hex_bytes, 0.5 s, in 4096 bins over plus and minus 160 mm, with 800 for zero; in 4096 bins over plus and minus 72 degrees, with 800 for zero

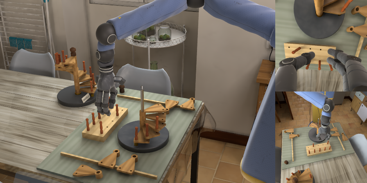R -158 836 1450, -2 100 -1, -37 -1 -93, 38, tips 0 -31 177, 15 30 179, -15 29 178. Base. Camera 1735, -1 46 89, 100 3 0

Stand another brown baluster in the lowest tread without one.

73DA218C380681987DBF4800800800800800800800800800800800800
